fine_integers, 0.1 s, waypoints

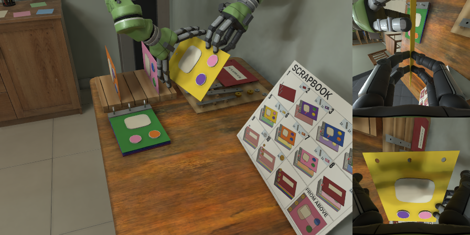R 601 -5 222, -20 73 -65, -18 63 76, 126, tips 18 -100 128, 18 101 130, -18 101 130, -18 -102 129. L 675 61 281, 18 -68 -71, -19 69 -70, 0, tips 18 4 145, 18 -7 146, -18 -6 146, -18 5 146. Base. Camera 1465 -309 654, -77 24 -59, 30 95 0
60128,-546,22176,3794,-27367,-12514,12610,1848,-9989,12787,1842,10117,12966,-1842,10143,12958,-1842,-10172,12921,67512,6133,28076,-3689,27936,-11516,0,1821,441,14536,1842,-679,14583,-1842,-621,14621,-1842,497,14612,0,0,0

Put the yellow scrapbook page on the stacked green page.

60039,269,21398,3779,-27357,-12588,12610,1848,-10001,12823,1842,10116,12940,-1842,10219,12883,-1842,-10251,12844,67531,6114,28072,-3593,27922,-11443,0,1820,-1965,13033,1842,3016,11887,-1842,3152,11850,-1842,-3263,11857,5,29,6
